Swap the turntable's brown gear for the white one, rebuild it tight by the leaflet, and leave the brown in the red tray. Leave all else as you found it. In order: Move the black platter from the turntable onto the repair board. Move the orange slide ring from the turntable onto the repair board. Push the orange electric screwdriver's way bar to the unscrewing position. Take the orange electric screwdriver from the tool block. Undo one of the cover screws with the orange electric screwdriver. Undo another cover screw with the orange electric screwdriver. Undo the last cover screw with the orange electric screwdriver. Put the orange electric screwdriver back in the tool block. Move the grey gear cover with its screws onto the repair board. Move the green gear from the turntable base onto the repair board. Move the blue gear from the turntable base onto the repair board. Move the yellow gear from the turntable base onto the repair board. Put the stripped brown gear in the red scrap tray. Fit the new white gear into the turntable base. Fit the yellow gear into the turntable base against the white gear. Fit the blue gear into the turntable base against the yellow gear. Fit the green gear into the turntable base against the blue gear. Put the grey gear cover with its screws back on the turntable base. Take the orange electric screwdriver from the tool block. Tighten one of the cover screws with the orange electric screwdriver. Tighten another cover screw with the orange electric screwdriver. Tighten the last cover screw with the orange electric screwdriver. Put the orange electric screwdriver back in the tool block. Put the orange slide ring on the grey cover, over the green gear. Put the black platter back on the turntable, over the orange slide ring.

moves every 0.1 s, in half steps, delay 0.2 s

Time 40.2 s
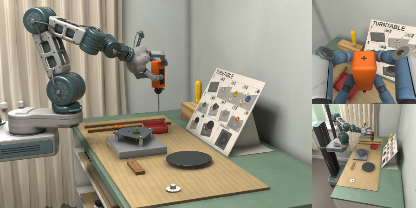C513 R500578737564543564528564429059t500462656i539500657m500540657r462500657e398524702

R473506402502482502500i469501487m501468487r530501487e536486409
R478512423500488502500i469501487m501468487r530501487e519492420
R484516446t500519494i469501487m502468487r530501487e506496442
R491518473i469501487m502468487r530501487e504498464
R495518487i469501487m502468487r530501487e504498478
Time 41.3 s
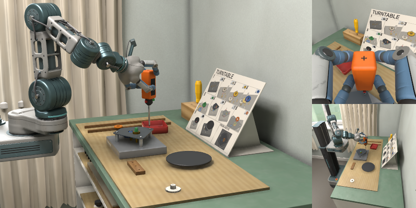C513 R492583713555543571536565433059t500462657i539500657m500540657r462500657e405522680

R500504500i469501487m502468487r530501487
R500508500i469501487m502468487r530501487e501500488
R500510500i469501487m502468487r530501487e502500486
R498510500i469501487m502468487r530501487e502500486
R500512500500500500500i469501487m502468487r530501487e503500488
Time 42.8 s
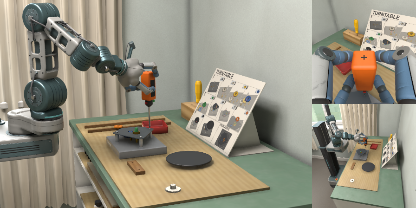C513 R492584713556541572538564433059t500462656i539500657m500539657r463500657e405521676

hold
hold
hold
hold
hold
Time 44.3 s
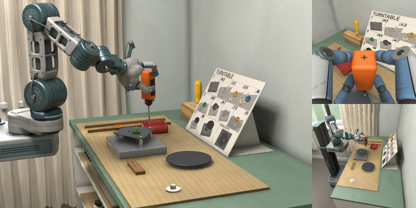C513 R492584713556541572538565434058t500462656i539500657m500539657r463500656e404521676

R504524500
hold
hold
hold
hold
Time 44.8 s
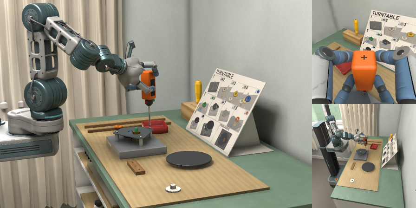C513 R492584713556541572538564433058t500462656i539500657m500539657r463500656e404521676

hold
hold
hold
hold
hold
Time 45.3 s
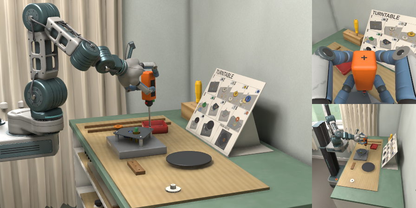C513 R492584714556541572538564434058t500462656i539500657m500539657r463500657e405521676

hold
hold
hold
hold
hold
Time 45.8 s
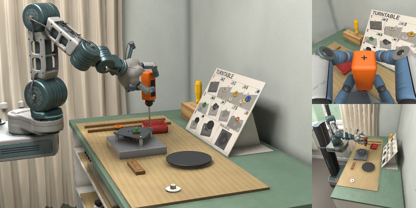C513 R492584714556541572538565434058t500462656i539500657m500539657r463500657e405521676

R502510500
R502502500
R502494500
R500486498
R497478494
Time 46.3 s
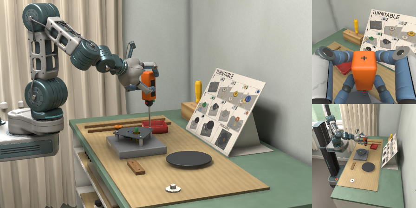C513 R492584713556542572537565433059t500462656i539500657m500539657r463500657e404522677

R494478485
R492484467
R486490448
R480496427e493500455
R475500415e494502445
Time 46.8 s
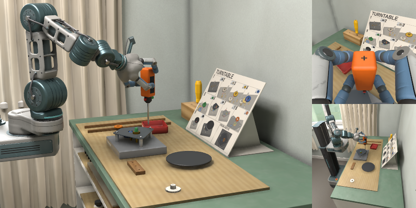C513 R491580710555543571536565433058t500462656i539500657m500539657r463500657e402522676

R477500417
R480502429
R485506450
R490510465
R494514479
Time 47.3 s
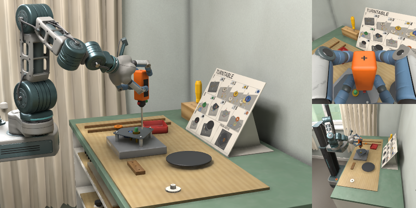C513 R485580689556543571536565433058t500462656i539500657m500539657r463500657e401522663

R499514492
R500510500
hold
hold
R498498500
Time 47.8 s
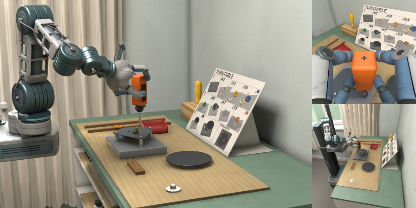C513 R484583685555543571537565433058t500462656i539500657m500539657r463500657e402523661

hold
R500502500
R500506502500502498500
R500510504
R500510502
R500510500
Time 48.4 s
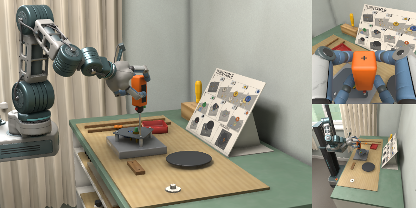C513 R484584686556542571537564433058t500462656i539500657m500539657r463500657e402523661

R500510500
R500514500
R500518500
R502520500
hold
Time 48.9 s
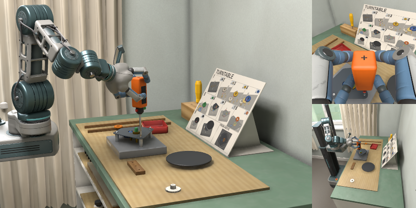C513 R484585686557541571537564433058t500462656i539500657m500539657r463500657e402523660

hold
hold
hold
hold
R504520498
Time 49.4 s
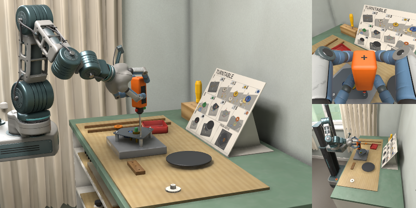C513 R484585686557541571538564433058t500462656i539500657m500539657r463500657e402523660

hold
hold
R504520500
hold
R504520500
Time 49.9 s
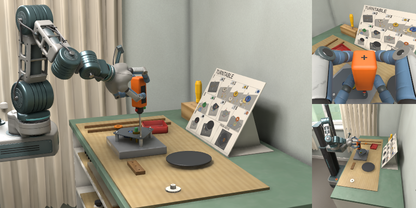C513 R484585686557541571538564433058t500462656i539500657m500539657r463500657e402523660

hold
hold
hold
hold
hold
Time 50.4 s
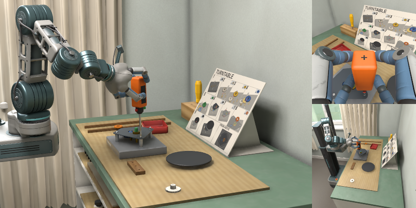C513 R484585686557541571538564433058t500462656i539500657m500539657r463500657e402523660

hold
hold
hold
R504520498
hold
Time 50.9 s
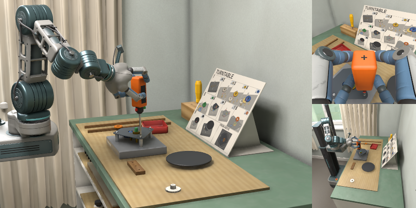C513 R484584686557541571538564433058t500462656i539500657m500539657r463500657e402523660

hold
hold
hold
hold
R504520500497500506500
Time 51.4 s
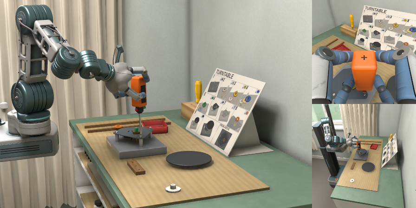C513 R484584686557541571538564433058t500462656i539500657m500539657r463500657e402523660

hold
hold
hold
hold
hold
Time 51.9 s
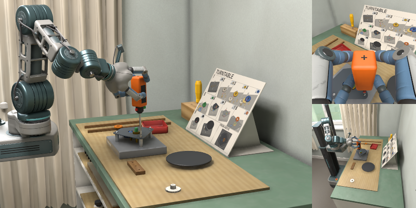C513 R484584686557541571538564433058t500462656i539500657m500539657r463500657e402523661

hold
hold
hold
R502512498
R502504498
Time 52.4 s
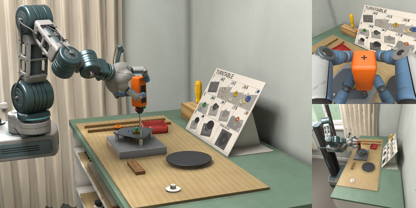C513 R484584686557541571538564433058t500462656i539500657m500539657r463500657e402523661

R502496500
R500488500
R496480504
R487478509e477496507
R473484521e459496509
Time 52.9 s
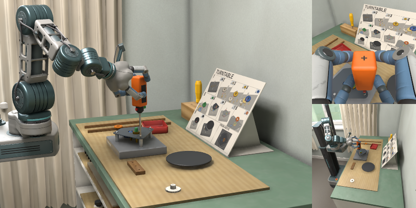C513 R484583686556543571537564432058t500462656i539500657m500539657r463500657e401523662

R456490533e444496516
R439494545e425496524
R430498555e413498524
R432500551e417500521
R441502544e428502516
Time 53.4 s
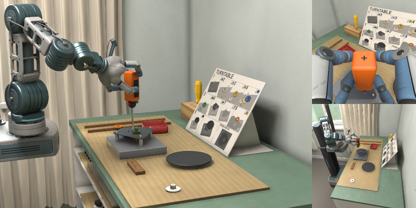C513 R475580693556543571536564432058t500462656i539500657m500539657r463500657e389522666

R456504533e447502508
R467508523e466502502
R483512512e487500494
R494516503e499500492
hold
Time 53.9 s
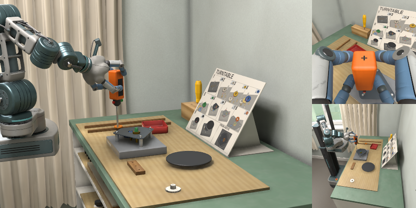C513 R461581704556543571536564432058t500462656i539500657m500539657r463500657e371522670

hold
hold
R500504500
R502508500
R502510500
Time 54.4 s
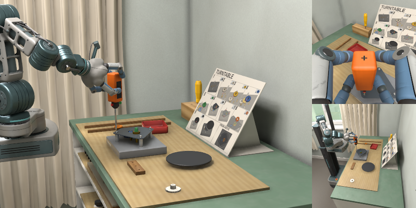C513 R461583704556543571536564432058t500462656i539500657m500539657r463500657e372522669

R500510500e506498487
R498510500e504498484
R498512500500500500500e505500489
R500516500e507502491
R500520500
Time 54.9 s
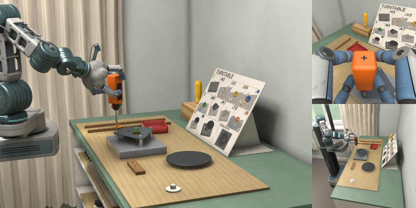C513 R461585704556542571537564433058t500462656i539500657m500539657r463500657e373521667

R500518498
hold
hold
hold
hold
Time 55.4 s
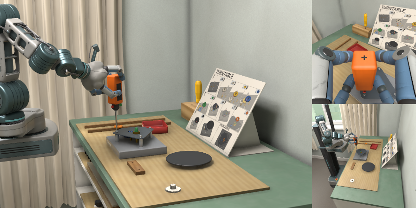C513 R461585704557541571538564433058t500462656i539500657m500539657r463500657e373521666

Re503502488
hold
R500518500
hold
hold
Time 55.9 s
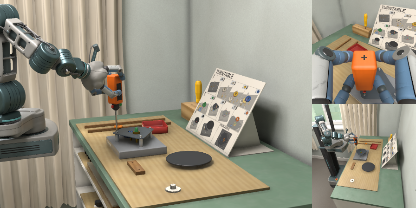C513 R461585704557541571538564433058t500462656i539500657m500539657r463500657e373522665

hold
hold
hold
hold
R502520500
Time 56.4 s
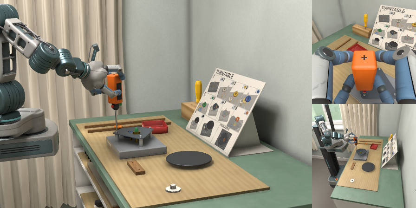C513 R461585704557541571538564433058t500462656i539500657m500539657r463500657e372522665

hold
R502520500
hold
hold
hold
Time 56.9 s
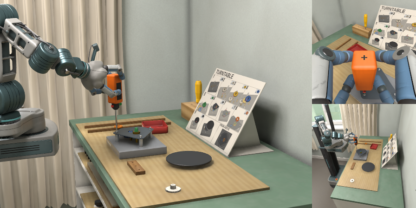C513 R461585704557541571538564433058t500462656i539500657m500539657r463500657e372522665

hold
hold
hold
hold
R502522500
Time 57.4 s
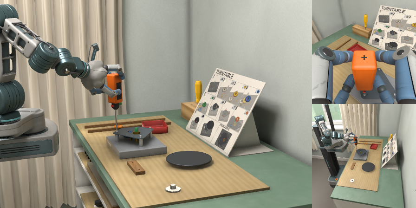C513 R461584704557541571538564433058t500462656i539500657m500539657r463500657e372522665

hold
hold
hold
hold
hold
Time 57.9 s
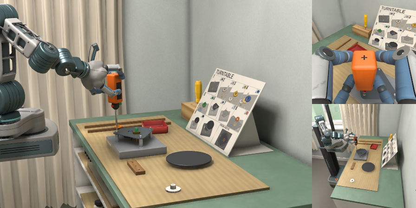C513 R461584704557541571538564433058t500462656i539500657m500539657r463500657e372522665

hold
hold
hold
hold
hold
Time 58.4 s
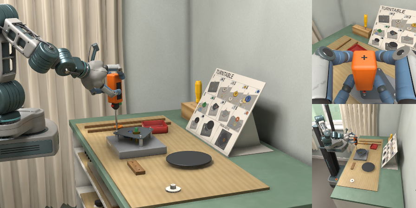C513 R461584704557541571538564433058t500462656i539500657m500539657r463500657e372522665

hold
R502512500
R502504500
R502496500
R502488500
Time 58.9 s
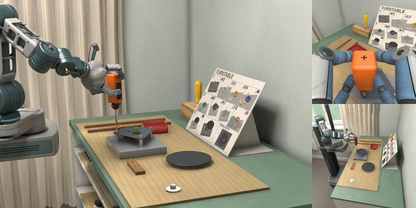C513 R461584704557542571537564433058t500462656i539500657m500539657r463500657e372522665

R502474504
R505466509
R515470530500502500500
R528478553500506500500
R540488577500510500500
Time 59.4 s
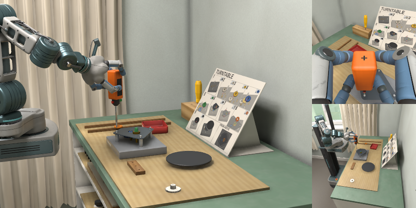C513 R462579705556543571536564432058t500462656i539500657m500539657r463500657e369521667

R546494592500514500500
R547498598500516500500
R549498598500516498500e540498480
R549498598500516498500e563494493
R547498598500514498500
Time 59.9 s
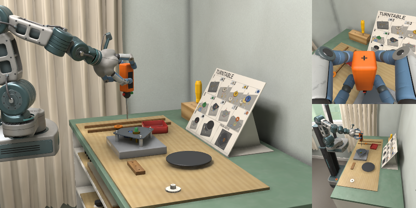C513 R472577725562544565530564429058t500462656i539500657m500539657r463500657e370523666

R551496598500514498500
R551498598500516498500
R547498602500516498500
R547500602500516498500
R551500600502516498500
